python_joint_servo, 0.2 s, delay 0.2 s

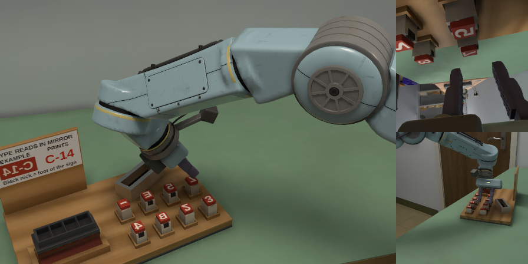R joints 15 65 -3 54 -56 100 -77, 634 -255 885, -45 -35 -82, 62 -79 0, 35. Torso joints 523. Base. Camera 519 396 1397, 13 -83 -55, -99 -15 0
arm.servo_j([0.257, 1.142, -0.050, 0.939, -0.977, 1.748, -1.352])
arm.gripper.move(0.035)
torso.move(0.523)
base.move(0.000, 0.000, 0.000)

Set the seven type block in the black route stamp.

arm.servo_j([0.294, 1.102, -0.001, 1.036, -0.916, 1.607, -1.266])
